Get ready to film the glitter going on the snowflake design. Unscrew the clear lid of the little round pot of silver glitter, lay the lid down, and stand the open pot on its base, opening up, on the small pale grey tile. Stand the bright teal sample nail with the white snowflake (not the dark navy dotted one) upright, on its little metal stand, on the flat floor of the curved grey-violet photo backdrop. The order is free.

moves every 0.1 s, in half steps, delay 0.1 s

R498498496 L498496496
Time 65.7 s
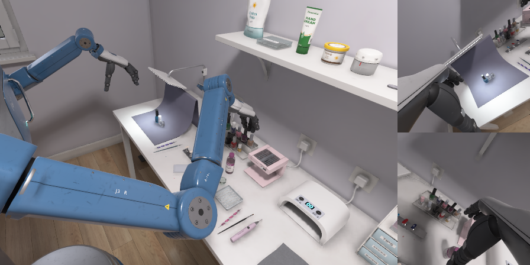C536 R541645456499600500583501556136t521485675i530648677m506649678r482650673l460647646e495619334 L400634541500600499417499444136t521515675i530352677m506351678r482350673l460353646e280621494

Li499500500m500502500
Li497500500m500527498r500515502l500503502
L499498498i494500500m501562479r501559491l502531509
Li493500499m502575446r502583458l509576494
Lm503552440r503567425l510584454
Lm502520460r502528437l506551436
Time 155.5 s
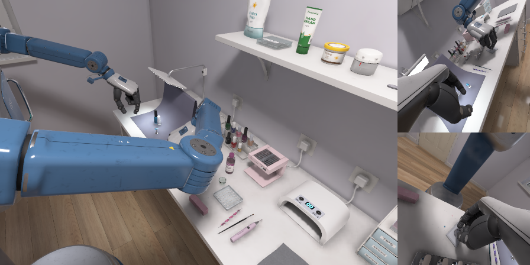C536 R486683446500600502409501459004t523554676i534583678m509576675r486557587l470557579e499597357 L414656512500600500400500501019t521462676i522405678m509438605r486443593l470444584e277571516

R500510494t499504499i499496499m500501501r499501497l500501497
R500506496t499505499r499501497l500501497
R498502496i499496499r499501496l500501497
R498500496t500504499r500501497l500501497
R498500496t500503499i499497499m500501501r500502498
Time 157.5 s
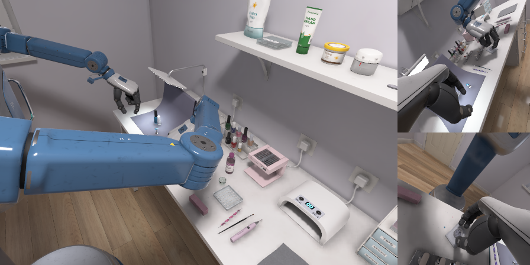C536 R486681446500600500409500459039t521538677i533596678m509599678r486557594l470556584e500596357 L414656512500600500400500501019t521462676i522405678m509438605r486443593l470444584e276570516

hold
hold
R500500496
hold
hold
R499498498
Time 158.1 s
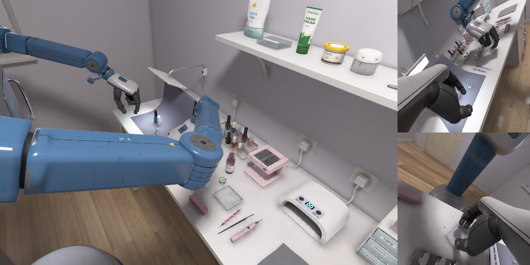C536 R486681446500600500409500459040t521536677i533597678m509597678r486557594l469555585e500596357 L414656512500600500400500501019t521462676i522405678m509438605r486443593l470444584e276570516

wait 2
R498508496
R498516496
R498520496
R498518496
R498512496
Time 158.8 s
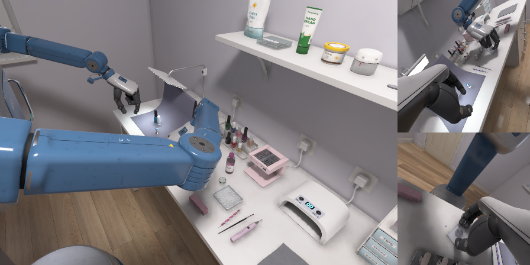C536 R486685445500600500409500459040t521536677i533597678m509597678r486557594l469555585e498598357 L414656512500600500400500501019t521462676i522405678m509438605r486443593l470444584e276570516

hold
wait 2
Rt500504500i500497500m500495500
Rt500506500i500494500m500492500
Ri500491500
Rt500505500i500496500m500494499
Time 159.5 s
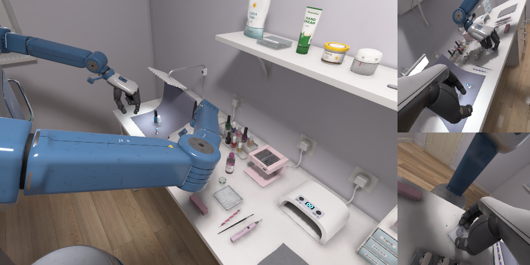C536 R486686446500600500409500459030t521541677i533593678m509591678r486557594l469555585e498598357 L414656512500600500400500501019t521462676i522405678m509438605r486443593l470444584e276570516

Rt500499500i500495500m500499499
Rt500502499i500499500m500498499
Rt501506498i500498499m499497499r500501497l501501498
Rt501511498i500498499m499495499r500500496l501501496
Rt501510498r500500496
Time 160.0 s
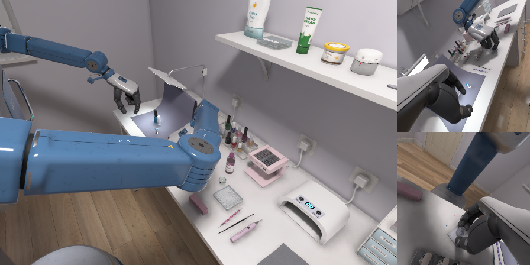C536 R486686446500600500409500459025t521543676i534589678m509589678r486557591l470556582e498598357 L414656512500600500400500501019t521462676i522405678m509438605r486443593l470444584e276570516

Ri499496499m500494498r500500496l501501496
Ri499495499r500500496l501501496
Rr500500496
Rt500507498i499496499m500495498r499501496l500501497
Rt500506498i500497499r499501496l500501497
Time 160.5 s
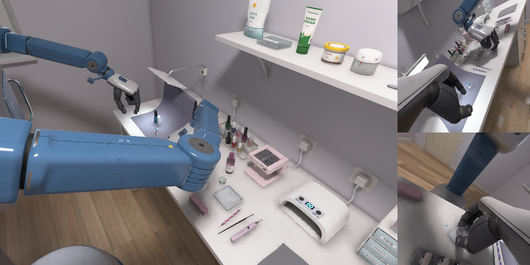C536 R486686446500600500409500459024t522543676i533588678m509589678r486557585l470557577e498598357 L414656512500600500400500501019t521462676i522405678m509438605r486443593l470444584e276570516

Rr500501496l500501497
Rm500496499r500501497l500501497
R499494498t500507499r500502498
R499488498
R499482498r499502499
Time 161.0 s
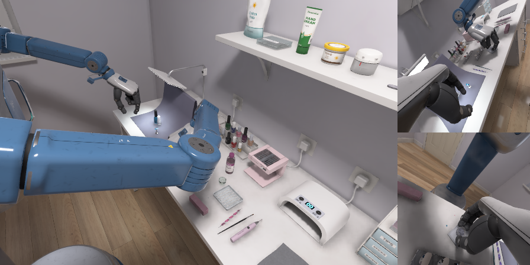C536 R486685446500600500409500459025t521542677i534588678m509589678r486559580l469559573e498598357 L414656512500600500400500501019t521462676i522405678m509438605r486443593l470444584e276570516

R500482496
R500482496
R501482497
R499486498
hold
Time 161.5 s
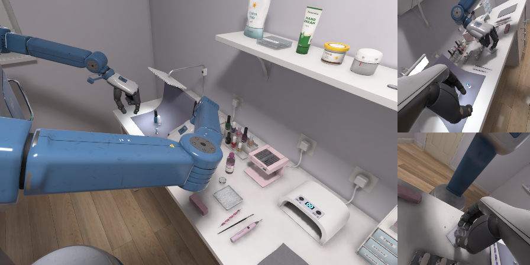C536 R486681446500600501409500459025t521543677i534588678m509589678r485560580l469559573e500597357 L414656512500600500400500501019t521462676i522405678m509438605r486443593l470444584e276570516

R498496496
hold
hold
R510490483500502500500e508492492
R520484466500508500500e518490471
R529486449500514500500e524496449
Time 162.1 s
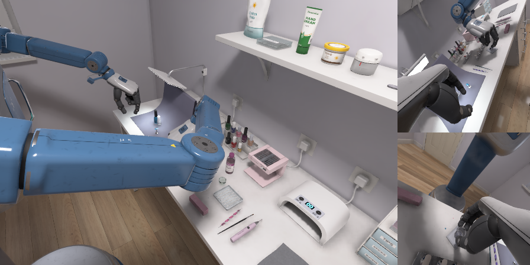C536 R488679441501600500407501462025t521543677i534588678m509589678r485560580l469559573e502595353 L414656512500600500400500501019t521462676i522405678m509438605r486443593l470444584e276570516

R529496440501520502500t500508498i499497499e524506438
R531502438501522502500t500509498m500495498e524506432
R531500439501522502500t500510497i499496499r500501499
R526504448501520502500
R521512457499518503500
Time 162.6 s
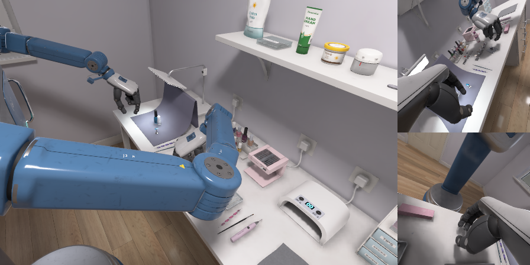C536 R496680426500600501402500481024t521543676i534588678m509589678r486561580l469559572e508596333 L414656512500600500400500501019t521462676i522405678m509438605r486443593l470444584e276570516

R513516473498510501500t500509498
R505518487 L499498498
R500520496500500500500
R498524496
R498524496t500506498i499498499m500496498
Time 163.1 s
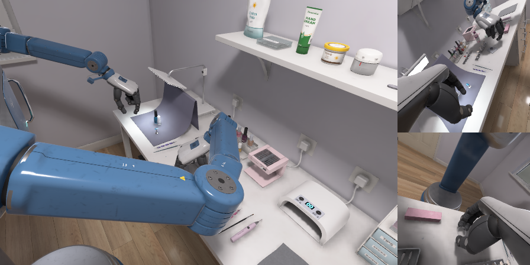C536 R497685424500600500401500484024t521543676i534588678m509589678r486561580l469559572e508599330 L414656512500600500400500501019t521462676i522405678m509438605r486443593l470444584e276570516

R500522496
R501512497
Rt500507499m500496499
Rt500507499i500497500
Rt500508499i500496500m500495499
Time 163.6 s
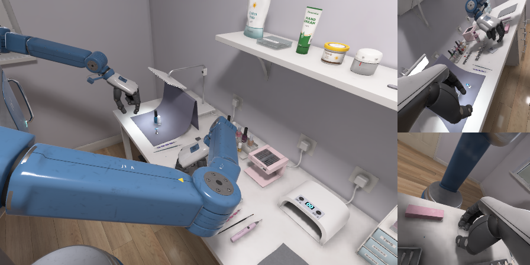C536 R497688424500600500401500484025t521543676i533589678m509589678r486561580l469559572e507600330 L414656512500600500400500501019t521462676i522405678m509438605r486443593l470444584e276570516

Rt500507499i500497500m500496499
R499502498t500502499i500499499m500499499
R499500498t500500499i500501500m500500499
Rt500499500i499501500m500501500
Rt500499500i499502500m500501500
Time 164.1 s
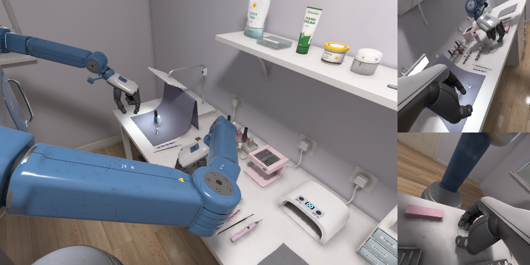C536 R497688424500600500401500484027t521541676i533589678m509590678r486561580l469559572e507600330 L414656512500600500400500501019t521462676i522405678m509438605r486443593l470444584e276570516

R499498498t500499500m500501500
Rt500497500i500504500m500503500
R498496496t500494500i501507500m500508500r500498503l500499502
R498492496t500493500i501508500r500496505l500499505
R499474498t500497500i501504500m500504500r500498509l500498504e506484504
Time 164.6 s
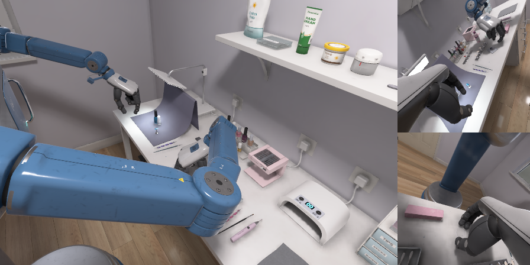C536 R497687424500600500401500484040t521536676i534597678m509597678r486558583l469558575e507600330 L414656512500600500400500501019t521462676i522405678m509438605r486443593l470444584e276570516

R501454497r500499506l501498507
R502442495t500501500i500499500m500499500
R502442488500504500500r500500503l501499506
R509446479500520500500r500500503l501500503
R514450466501538502500r500500503l501500502
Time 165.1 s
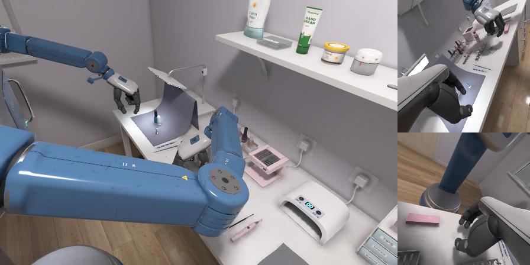C536 R498674422501600500401501489041t521535676i534597678m509597678r486557591l470556584e511594324 L414656512500600500400500501019t521462676i522405678m509438605r486443593l470444584e276570516

R519458451501554502500r500500503e515486405
R522462443501562502500e513482389
R525464440502564504500
R525466440503564503500
R525466440503564501500
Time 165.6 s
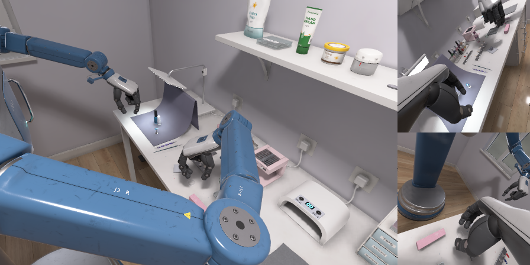C536 R504663407501600500412501548040t521535676i534597678m509597678r486557594l470556584e512590294 L414656512500600500400500501019t521462676i522405678m509438605r486443593l470444584e276570516

R525466440503566501500
R525464440503566503500e482470388
R525466444503560503500e480466400
R515478463503536501500
hold
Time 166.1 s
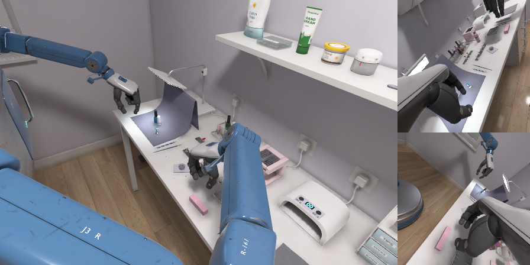C536 R509655395500600500443500582040t521535676i534597678m509597678r486557594l470556584e508582267 L414656511500600500400500501019t521462676i522405678m509438605r486443593l470444584e276570516

R499500498500502500500
hold
hold
hold
hold
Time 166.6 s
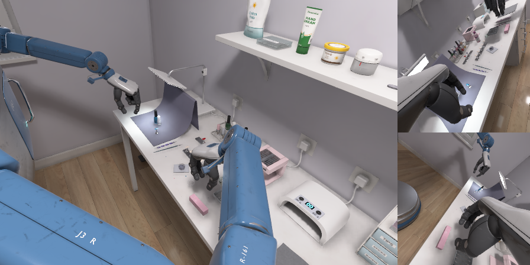C536 R509656395500600500444500583040t521535676i534597678m509597678r486557594l470556584e507582267 L414656512500600500400500501019t521462676i522405678m509438605r486443593l470444584e276570516

hold
hold
hold
hold
hold
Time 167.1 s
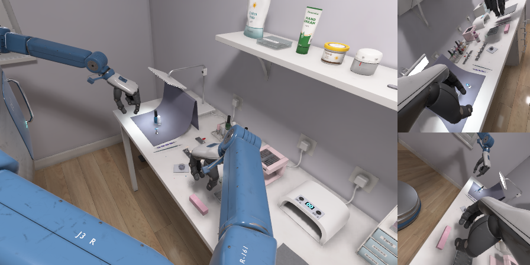C536 R509656395500600500444500583040t521535676i534597678m509597678r486557594l470556584e507582267 L414656512500600500400500501019t521462676i522405678m509438605r486443593l470444584e276570516

hold
hold
hold
hold
hold
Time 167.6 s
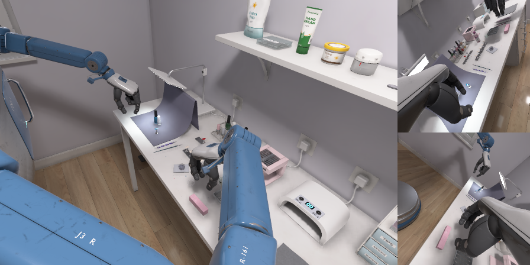C536 R509656395500600500444500583040t521535676i534597678m509597678r486557594l470556584e507582267 L414656512500600500400500501019t521462676i522405678m509438605r486443593l470444584e276570516

done
